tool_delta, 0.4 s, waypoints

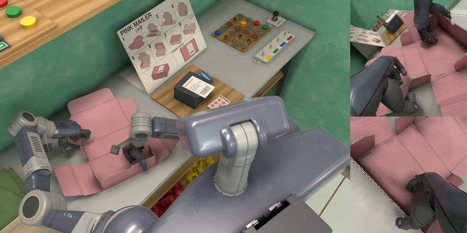R -143 1087 668, 25 93 -27, -64 37 67, 68, tips 15 2 124, 23 84 125, 6 85 125, -10 40 65, -21 39 58. L -360 1042 713, 7 100 1, -82 7 -57, 26, tips 16 -19 107, 16 -75 108, 6 -44 74, -10 -40 67, -22 -39 60. Base. Camera 1117, 0 78 63, 100 1 0

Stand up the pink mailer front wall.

R498500513505499500499t499502500i500503501m500502501r500500500l500500500 L498504503498504503501t500501500i500500500m500500500r500500500l500500499 B500500500
